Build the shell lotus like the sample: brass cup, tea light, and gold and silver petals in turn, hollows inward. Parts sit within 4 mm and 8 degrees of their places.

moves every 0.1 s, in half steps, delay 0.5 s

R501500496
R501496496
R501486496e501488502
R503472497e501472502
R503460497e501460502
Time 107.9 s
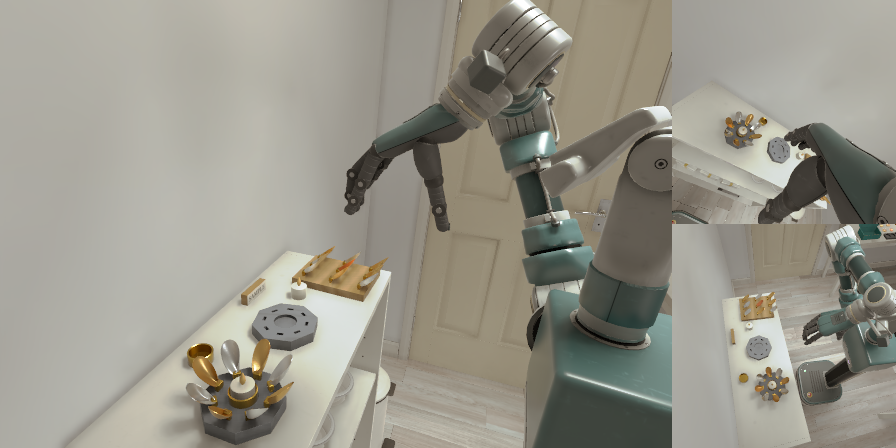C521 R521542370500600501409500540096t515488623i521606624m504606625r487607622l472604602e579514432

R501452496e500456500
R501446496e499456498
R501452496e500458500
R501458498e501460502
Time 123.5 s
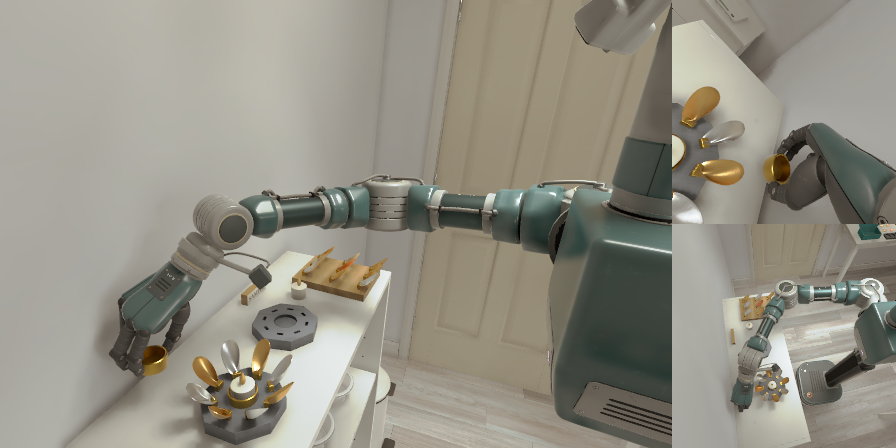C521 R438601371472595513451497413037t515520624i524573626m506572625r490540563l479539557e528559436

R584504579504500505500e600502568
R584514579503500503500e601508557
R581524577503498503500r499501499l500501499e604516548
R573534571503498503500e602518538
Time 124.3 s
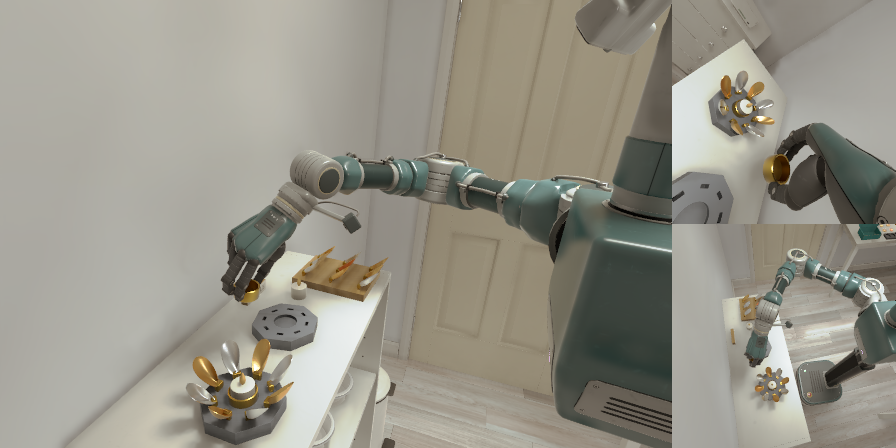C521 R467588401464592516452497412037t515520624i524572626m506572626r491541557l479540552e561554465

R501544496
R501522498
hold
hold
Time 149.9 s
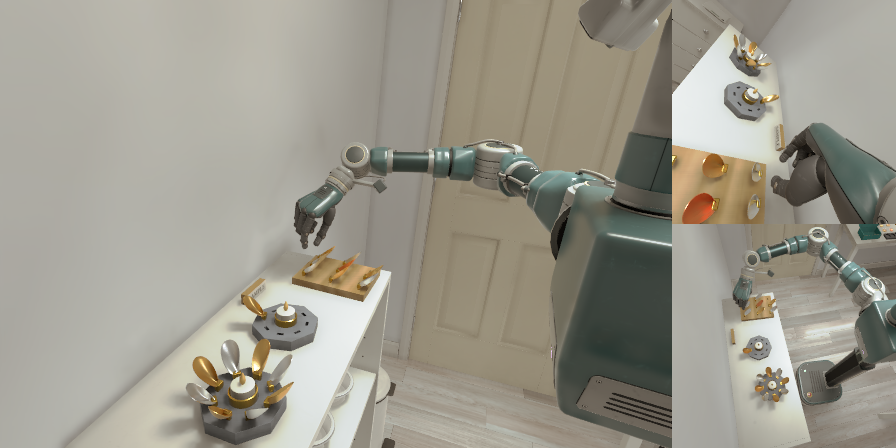C521 R489596468481598499433487427011t515528624i515565626m507544574r490541566l479539559e593546474

hold
hold
R494514500
R488528503500502500500
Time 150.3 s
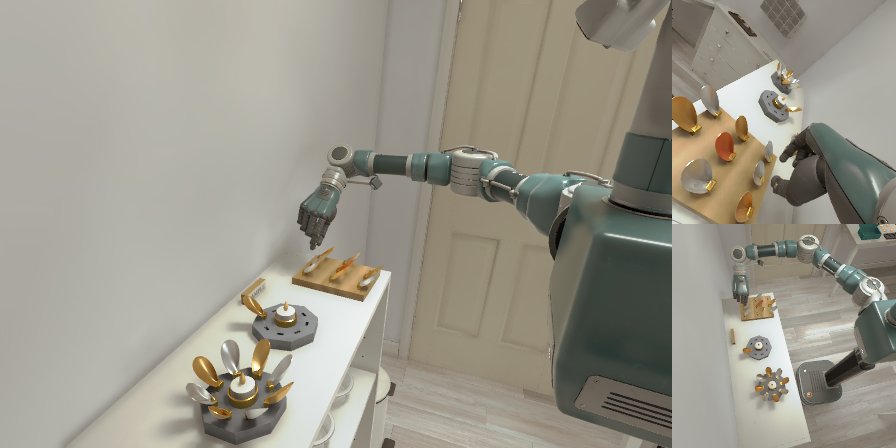C521 R492600477481598491471485405011t515528624i515565626m507544574r490541566l479539559e580550472

R490540503
R496544501e482514495
R501542498
R503528497
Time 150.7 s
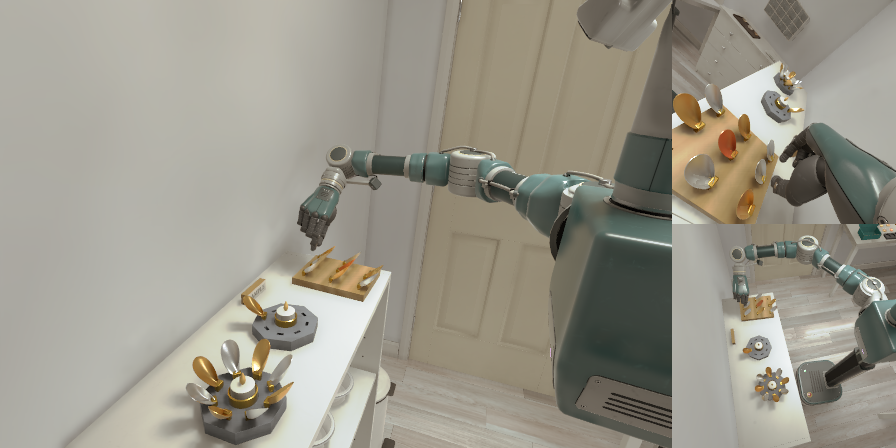C521 R492601477481598491472486405011t515528624i515565626m507544574r490541566l479539559e578550472

R505514495
R503504495
hold
Rt501500501
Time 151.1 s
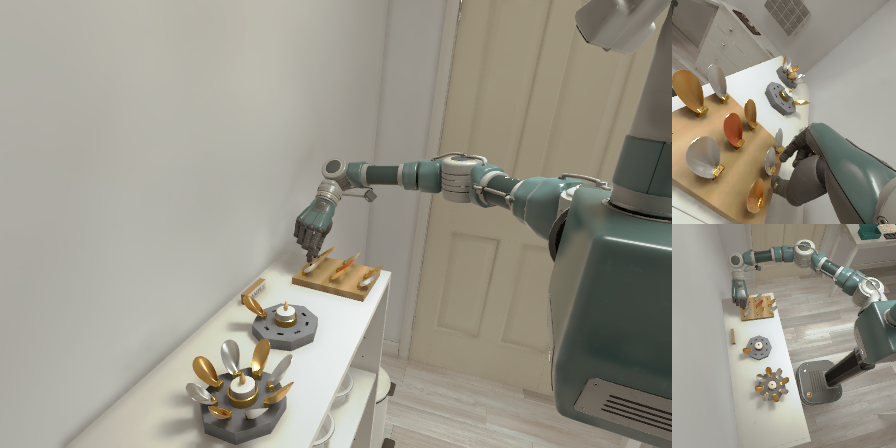C521 R490610478481598491471486405011t515528624i515565626m507544574r490541566l479539559e574553471

Rt500501501i500496500
R501502496t500504501i500494500
R500504494t500505500i500494500
Rt501506500i501493500
Rt501507499i500498499
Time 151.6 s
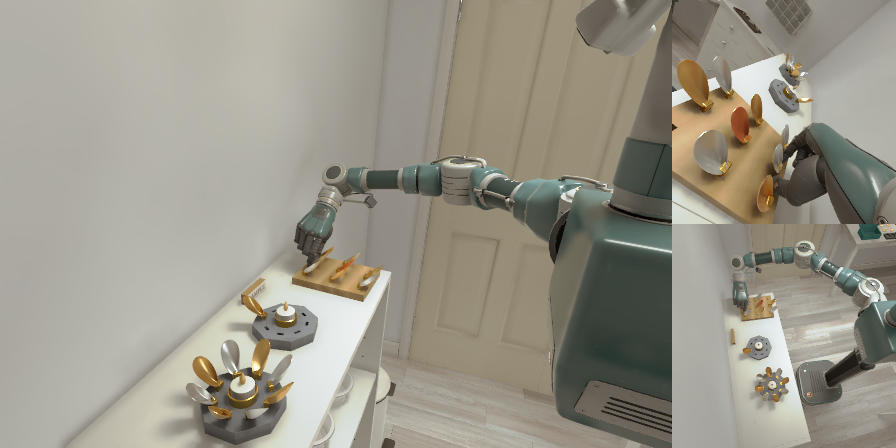C521 R490613478481598491471486405011t515528624i515565626m507544574r490541566l479539559e574555470

Rt501504499i501495499
R501506496500500500500t502510497i502489496m500500498r500500498l500500499
Rt502515495i503483494m500500497r500500497l500500497
R502502493t502517494i503481493m500500497l501500497
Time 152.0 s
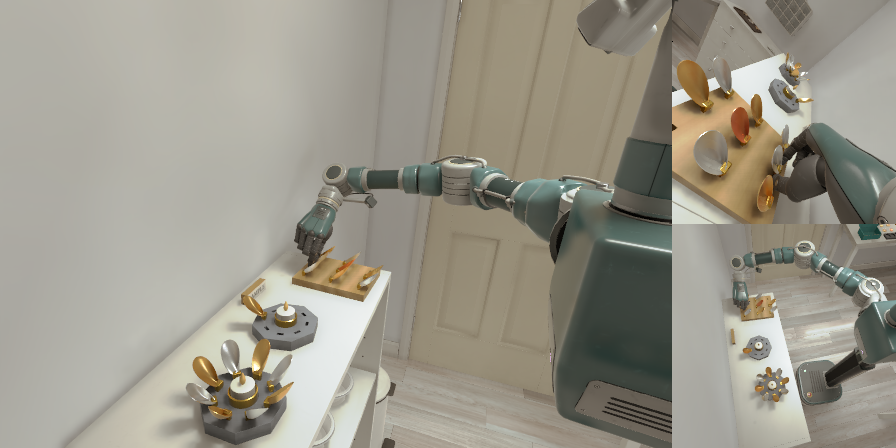C521 R490613478481598491471486405006t514531625i515560626m507544574r490541566l479539559e574555470

R503486495t503517494m500500497r500500497
R503466495m500500497r500500497l501501498
R501440496m500500497l500500498
R502424491500504500500m500500497r500500497l500500498
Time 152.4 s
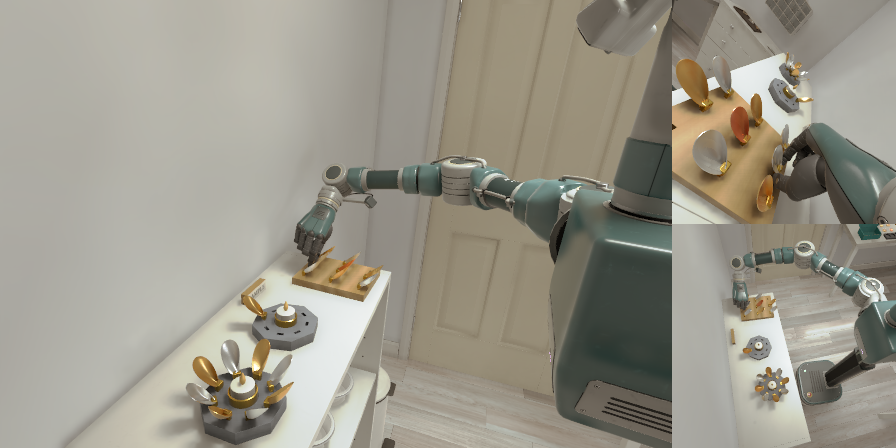C521 R490613478481598492471486405003t514533624i516559626m507544573r490540565l479539559e574555470

R498418476499518498500m500500497l500500498e527464509
R490426455499536498500m500500497r500501497l500501498
R485446431499556496500
R482468414499572496500m500500497r500501498l500501498
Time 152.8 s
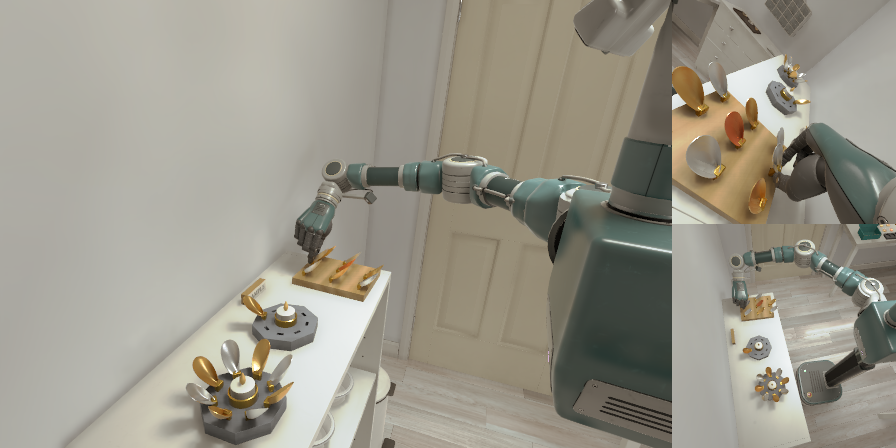C521 R490609478481598491471486405001t514534624i516557626m507544569r490540561l479539555e575554471

R481478414498572499500e551472505
R481484422496564499500m500501498r499501498l500501499e529468500
R483488430496558499500e516464498
R484492436496554499500e499468496
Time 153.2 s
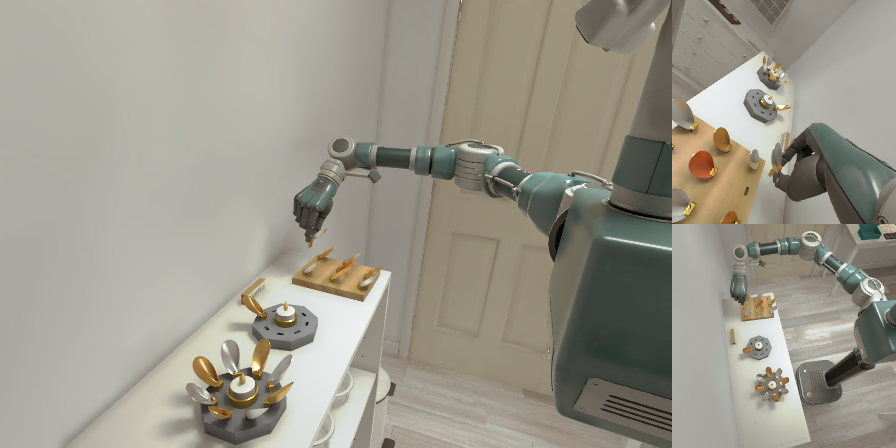C521 R488593472481598495453487413001t514534624i516558626m507544566r490541558l479540553e582547472

R487492437498550501500
R487496437498550499500e478480496
R487500437496552499500e466500497
R485504438496554501500e453516496
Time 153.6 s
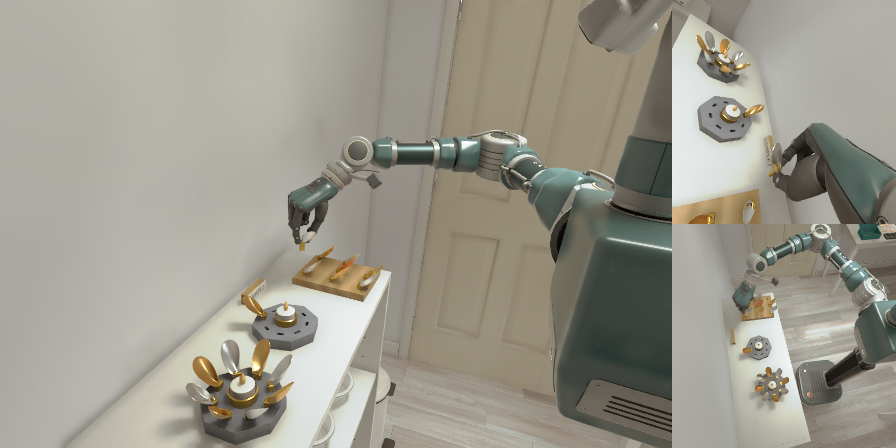C521 R485589455483599502417487446002t514534624i516558626m507545563r490542556l478541551e593541474

R484506436498558501500e436524493
R481508424496566501500e405518480
R476514411495576504500e373504460
R474520404497582503500e350500437
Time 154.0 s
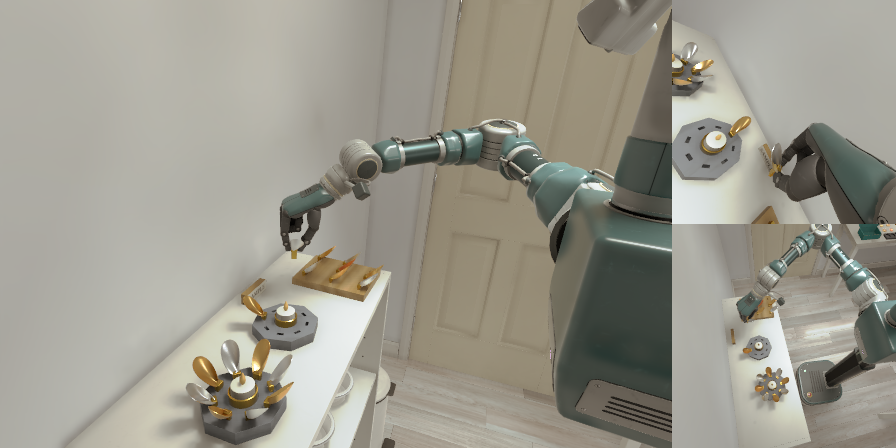C521 R482588442485599506403487481002t514534624i516558626m507545563r490542556l478541551e591534473

R477524407497580503500e351502419
R485546431499558502500
R496570464500532500500
R501568489500514500500
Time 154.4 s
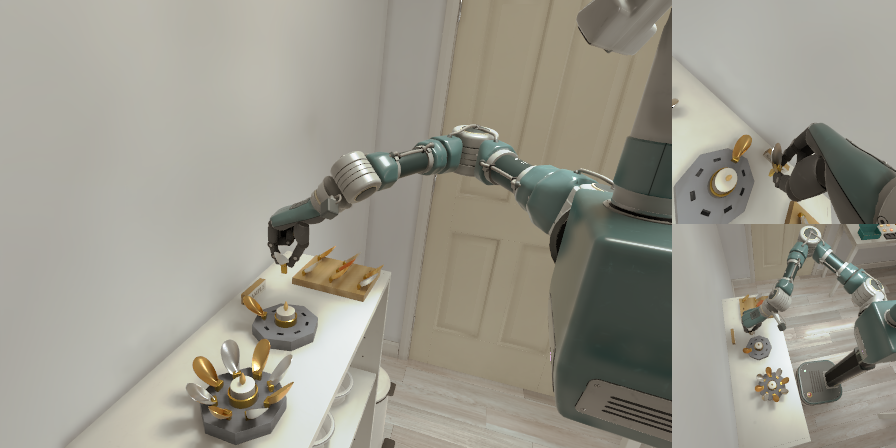C521 R479589430488599509403487520002t514534624i516558626m507545563r490542556l478541551e575538470

R503550497
R501526498
hold
hold
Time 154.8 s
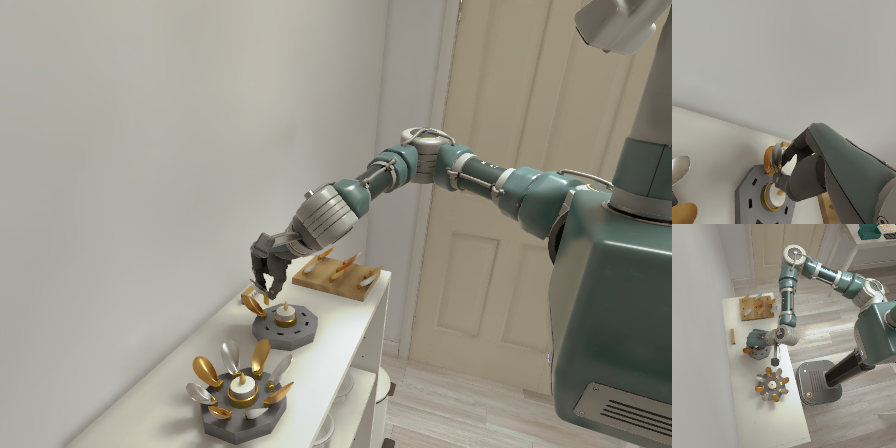C521 R473598411491599512428486568002t514534624i516558626m507545563r490542556l478541551e547539456

hold
R503500495503500503500
R502504493505502505500
R501506496
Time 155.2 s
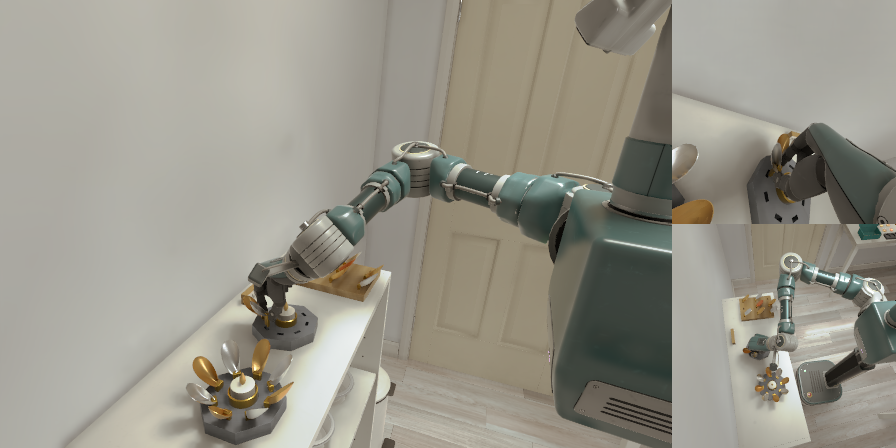C521 R474607411492599512431486571002t514534624i516558626m507545563r490542556l478541551e543546454

R502506499502500501500
R502506501
R502504501
R502506499
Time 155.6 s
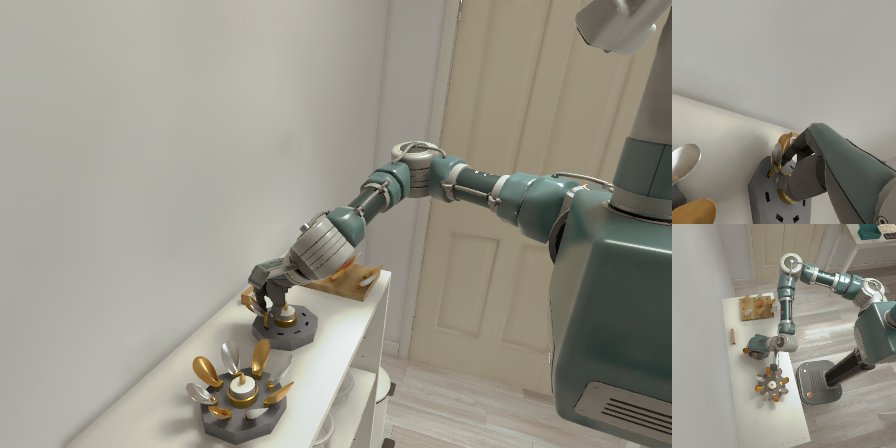C521 R474607411491599513431484571002t514534624i516558626m507545563r490542556l478541551e543546453

R501508496
hold
hold
hold
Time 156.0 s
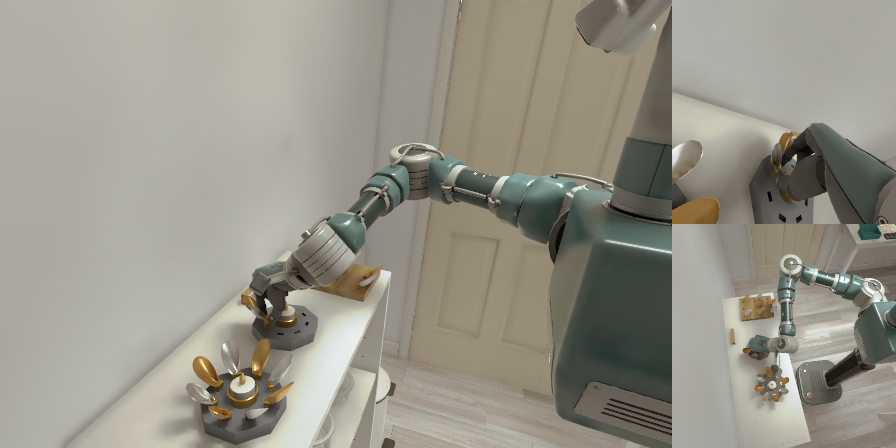C521 R474609411489598515432482571002t514534624i516558626m507545563r490542556l478541551e542547453

R501506498e497496497
R501510498
R501510496
R501508496
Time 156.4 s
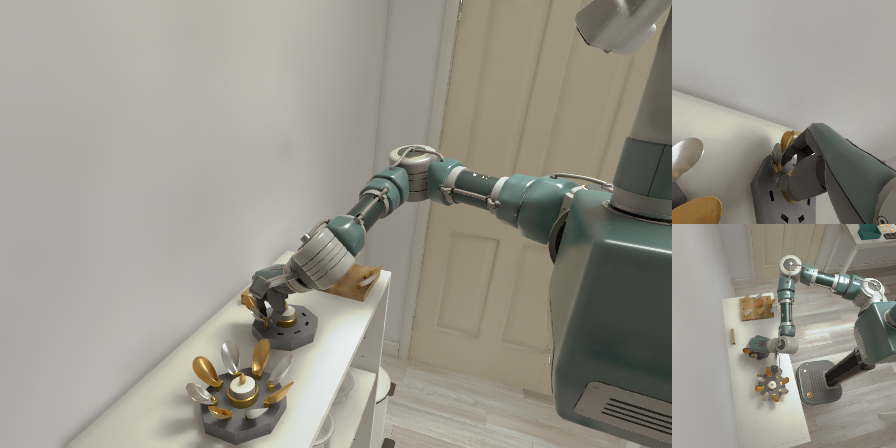C521 R474610411490598515432482571002t514534624i516558626m507545563r490542556l478541551e542548453

hold
R501502498
hold
hold
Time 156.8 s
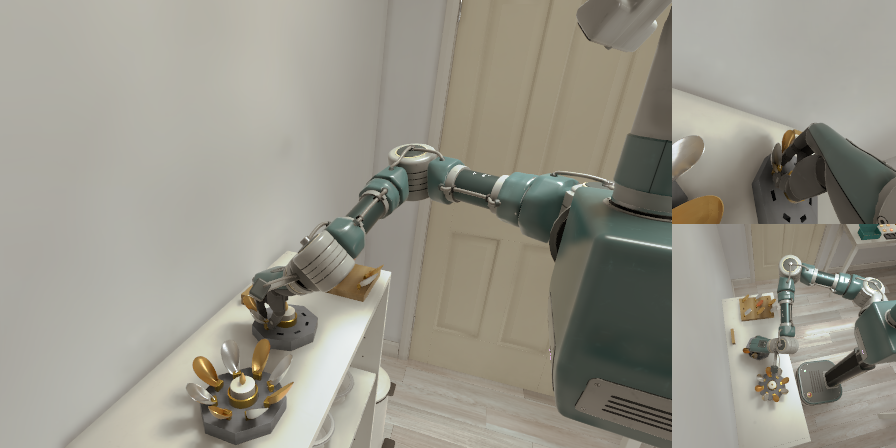C521 R474612411490598515432482571002t514534624i516558626m507545563r490542556l478541551e542547452

Rt501508498i501491497
Rt500499500i500499500
Ri500501500
Rt500498500i500501500
Rt500497500i500501499
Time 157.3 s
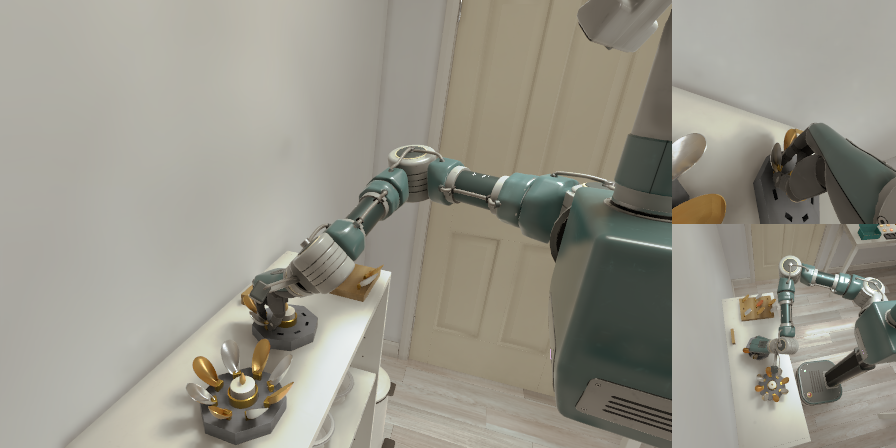C521 R474612411489598515432482571002t514535624i516558626m507545563r490542556l478541551e542548452

Rt500496500i500502499
Rt500492501i499506499m500498503r500500503l500500502
Rt501491501i499506499m500498504r500499504l500499503
Rt501489501i499504500m499499508r500498508l501498506
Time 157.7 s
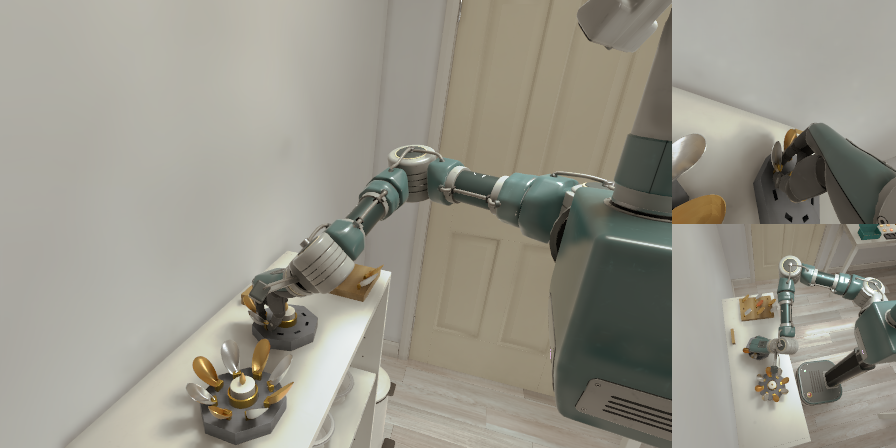C521 R473612411489598515432482571004t514534624i515560626m507545563r490542556l478541551e542548452

Rt501489501i500501500
Rt501490502i500501501l500500503
R501500498t501491502m500500502r500500502l500500502
R503500497m500500502r500500502l500500502
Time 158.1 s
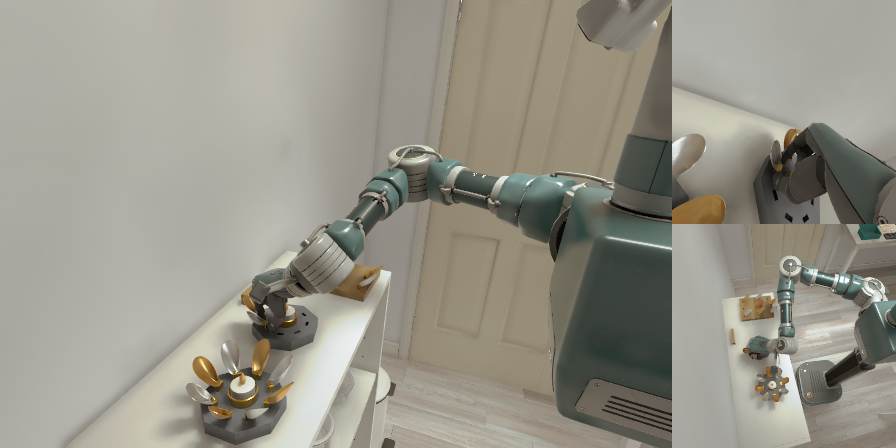C521 R473612411489598515432482571006t514533623i515563625m507545564r490542557l478541551e542548452

R505502495t501492502m500500502
R507502496m500500502
R510500497
R512494499
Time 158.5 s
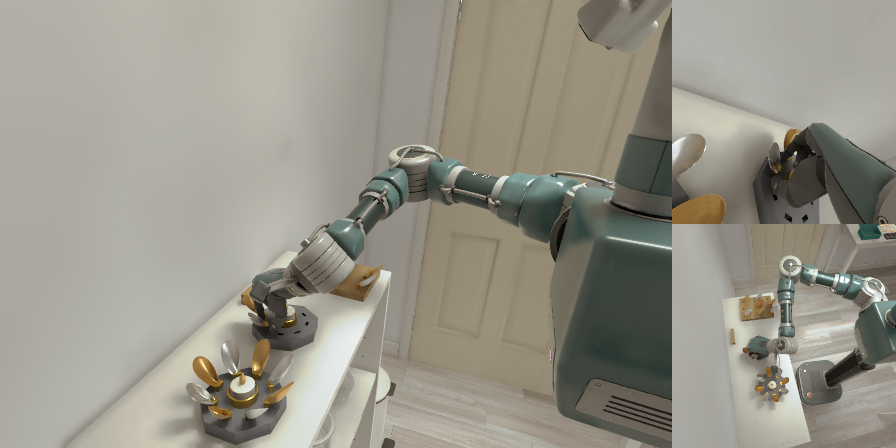C521 R474612411489598515432482571011t515528623i515565625m506543571r490540564l479539557e542548452

R511486501t499493501m500501501
R506472500
R503458497t499506499i500499500
R509448504500490500500t499508499
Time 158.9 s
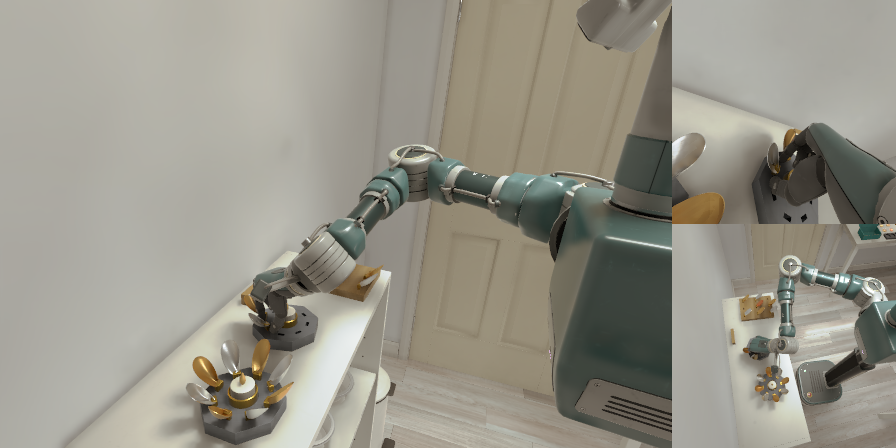C521 R474612411489598515432482571013t516526625i515565625m506543573r490540566l478539559e542548453

R520438519501474498500e557458540
R539440543501452498500e605460565
R558456561503432497500t500502500e658480583
R567472569503424497500e685496576
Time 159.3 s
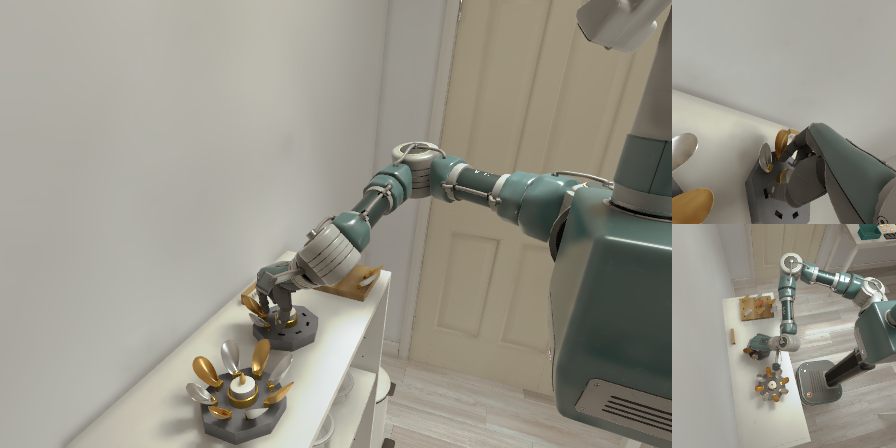C521 R476608411489598515432482571021t516519626i515566626m506544574r490540566l478539559e543546454

R566482565503424497500e677500547
R557486557503430497500e658500525
R548490547504438499500
R543494542504446499500
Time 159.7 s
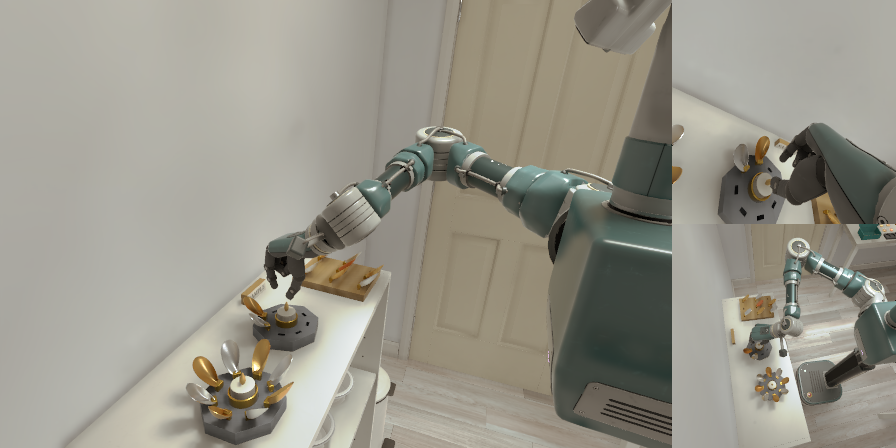C521 R481596418488598513415483550013t515527625i515566626m506544574r490540566l478539559e556539462

R541496543504450499500
R541500543502450499500
R543504544502450499500
R545506542504450501500
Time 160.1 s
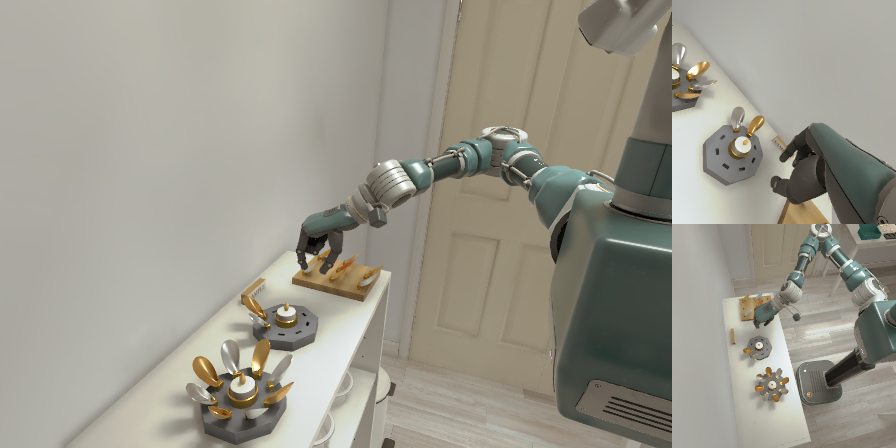C521 R494592431485598509401484505012t515528625i515566626m506544574r490540566l478539559e593538473

R547510543504446501500
R551514548504440501500
R554516554504436501500
R559518554502432501500
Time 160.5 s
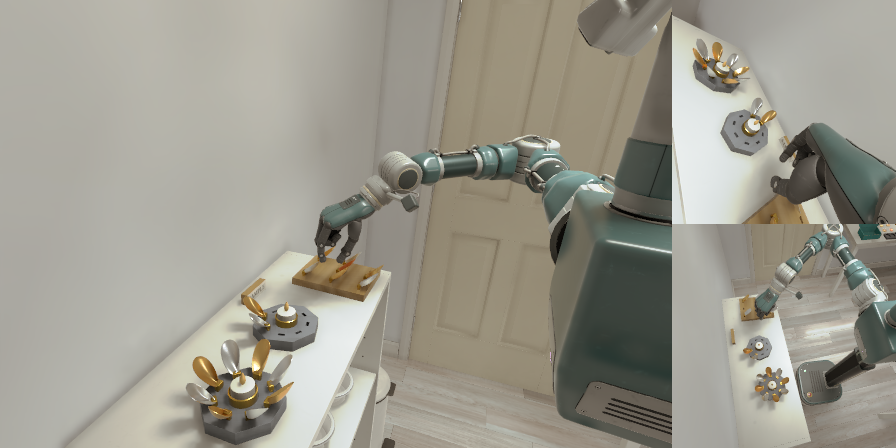C521 R502592441482598504407485467012t515528625i515566626m506544574r490540566l478539559e611542473

R561518556502430501500
R545522544502444501500e478494504
R526526526502466501500
R511520509502484499500
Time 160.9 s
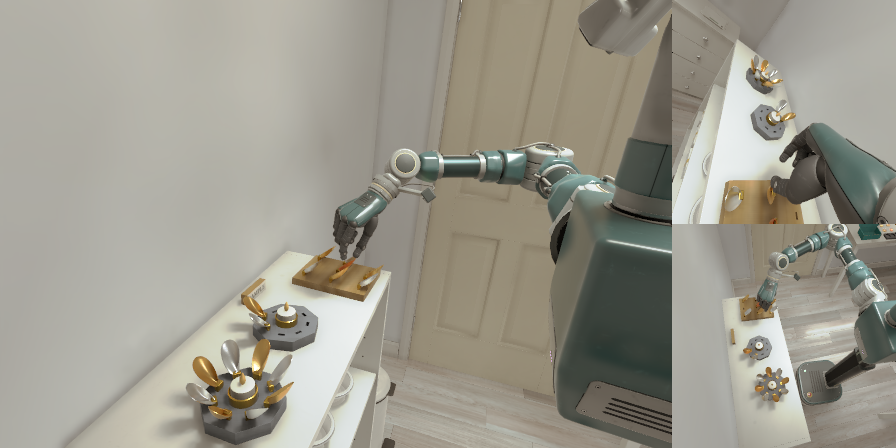C521 R512594451481598500427485433012t515528625i515566626m506544574r490540566l478539559e619546472

R506510498
hold
hold
hold
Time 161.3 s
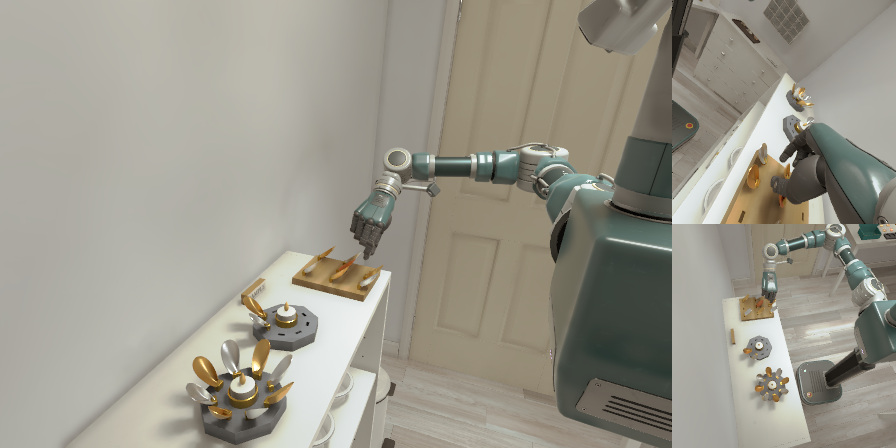C521 R524599464480598492467486407012t515528625i515566626m506544574r490540566l478539559e617546472

R499500498
R494512500
R490528501500502500500
R492540500
R496544499
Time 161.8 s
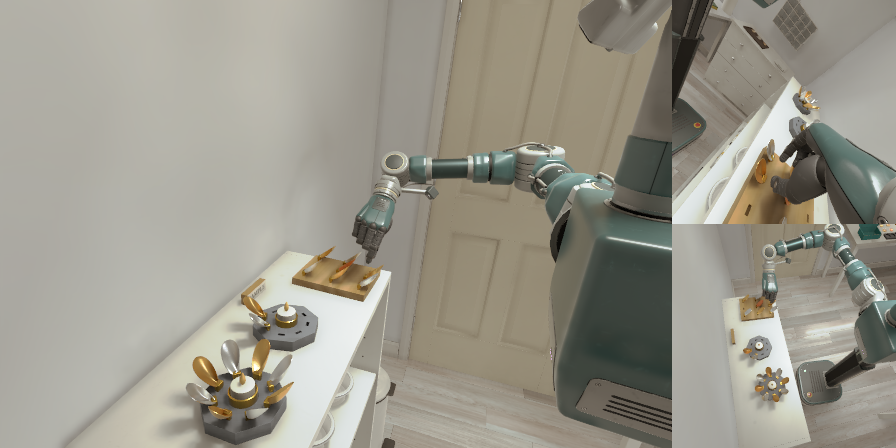C521 R525601465481598491471486405012t515528625i515566626m506544574r490540566l478539559e615546472

R499540498
R503530495
R505516495
hold
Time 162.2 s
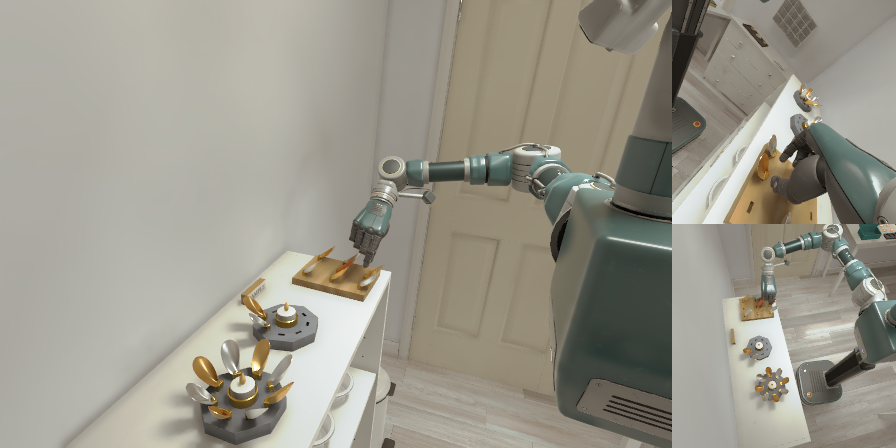C521 R523605465481598491471486405012t515528625i515566626m506544574r490540566l478539559e613546473

R501502498500502500500
hold
Rt501503500i500496500
R501504496t501505500i500494500
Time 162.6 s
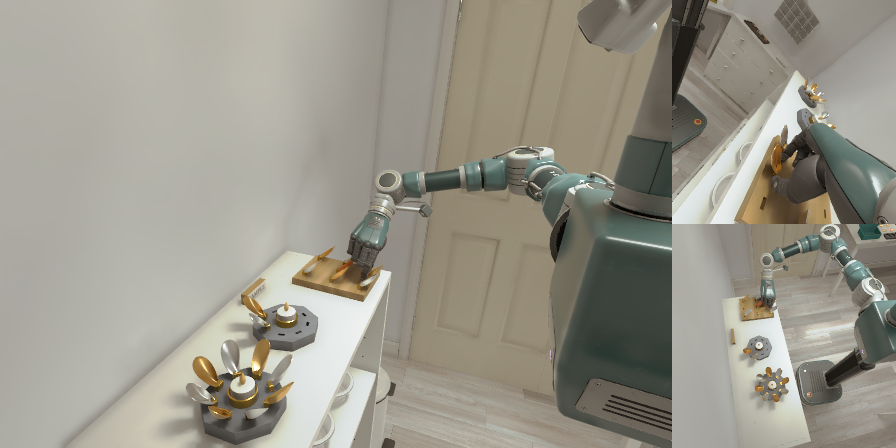C521 R523613466481598491470486405012t515528625i515566626m506544574r490540566l478539559e611548473

R501506496t501506500i501494500
Rt501506500i501494500
R500506494t501506500i500498500
Rt501505498i500494498
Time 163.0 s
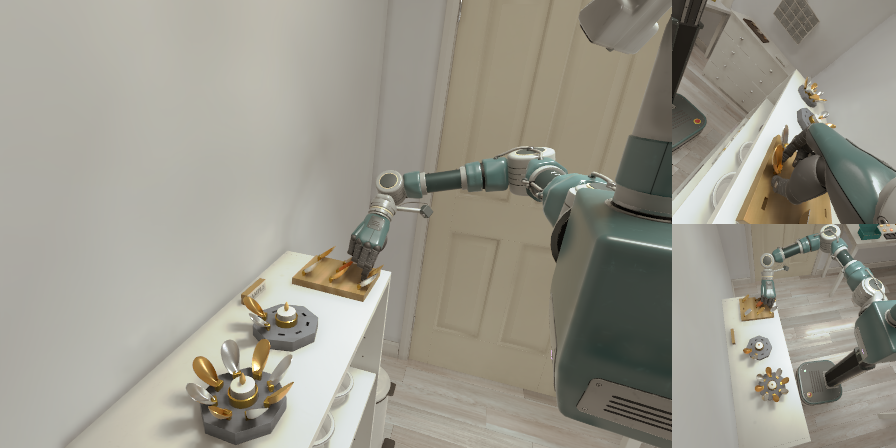C521 R523613466481598492470486406011t514529625i515565626m506544574r490540566l478539559e612548473

Rt502511496i502488495m500500497r500501498l501500498
Rt503516494i503482493r500500497
R501502496t503517494m500500497l501500497
R503488495m500500497r500500497
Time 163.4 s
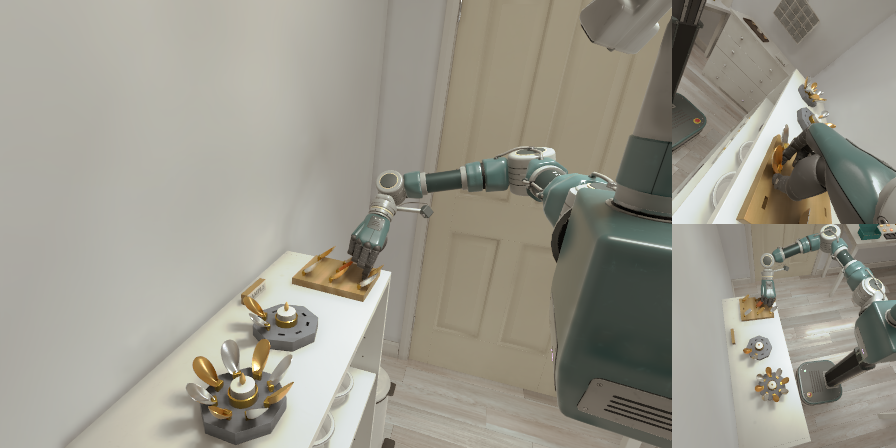C521 R523613466481598492469486406005t514532625i516560626m506544575r490540566l478539559e612548473

R501468496m500500497r500500497l501500498
R501440496m500500497r500500497l501500498
R500422494
R488418478500510500500m500500497r500500497l500500498
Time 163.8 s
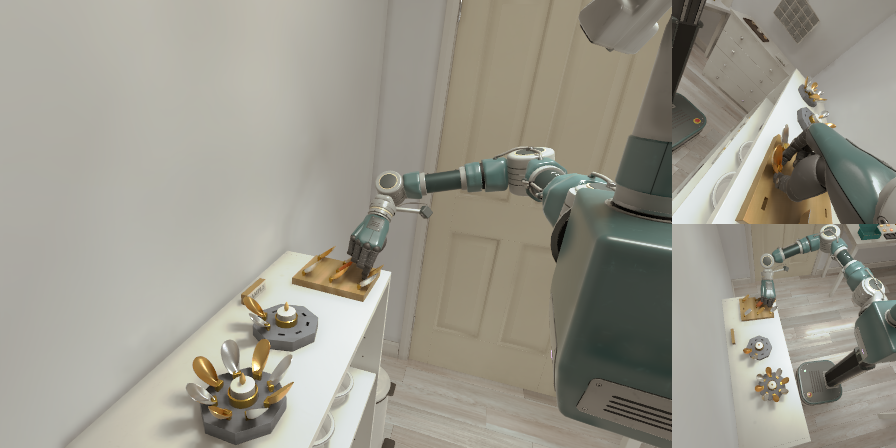C521 R523613466481598492470486406002t514534624i516558625m506544572r490540565l479539558e612548473

R472424460499524498500
R455442434499540496500m500500497r500501497l500500498e505484496
R438462411498552494500e494480500
R432474403497558497500m500500497l500501499
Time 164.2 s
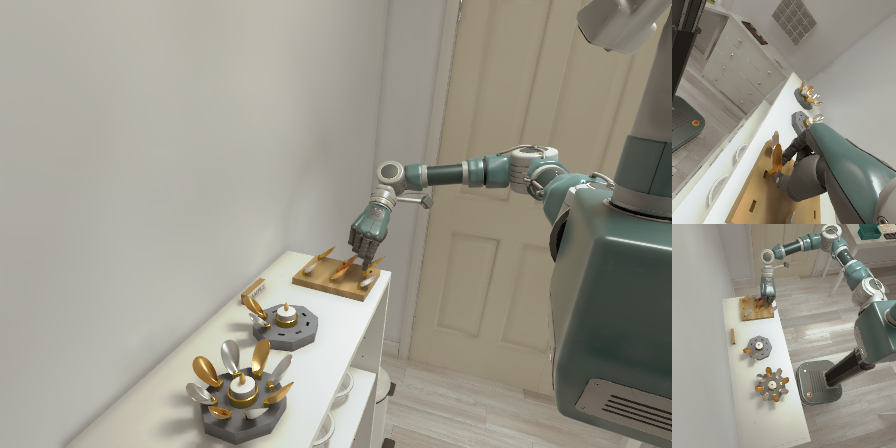C521 R523605465481598492470486406001t514535624i516558625m506544569r490540561l479539555e613547473

R432480405495558497500
R440490411495552497500m500501498r500501499l500501499
R444498418498548499500
R448504423498546499500e440464500
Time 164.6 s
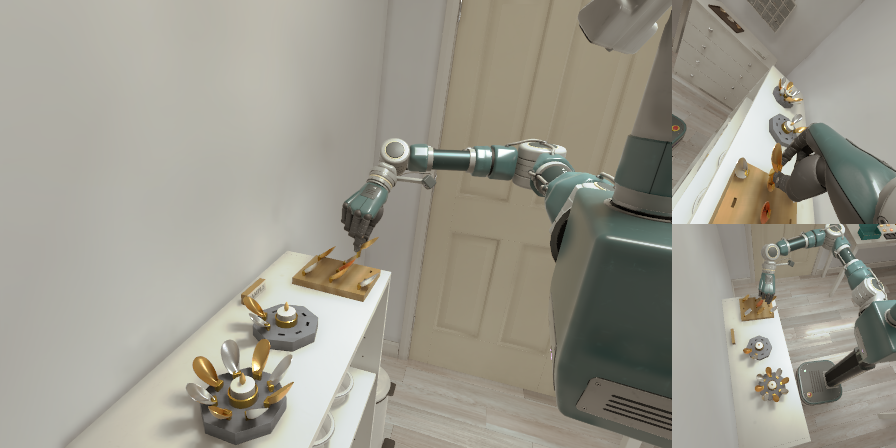C521 R515591455482598495449487415002t514535624i516558625m507544566r490540558l479539553e615544472

R450508424496544499500r499501499l500501499e429466497
R451514426496544501500e420484495
R448520423496546501500e402510492
R442522416496552499500e379522483
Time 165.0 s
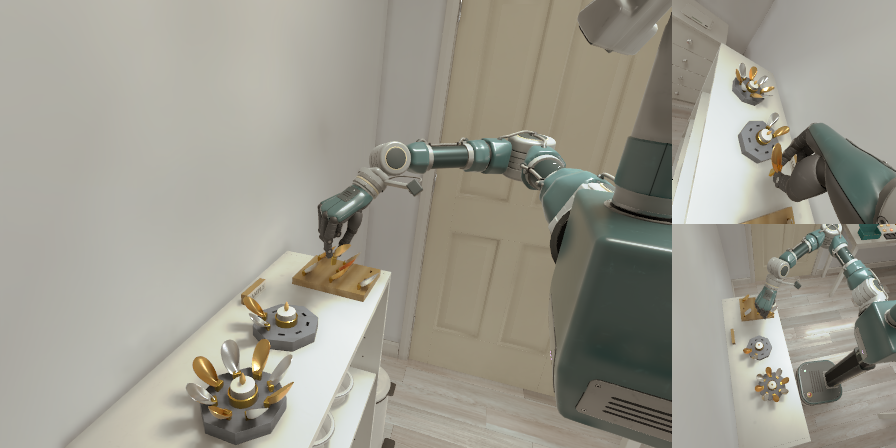C521 R502588436484599500420487442002t514535624i516558625m507545563r490541557l478541552e608540473

R443534422494550502500e379520473
R462558446497532503500
R484570473499516502500
R500558492
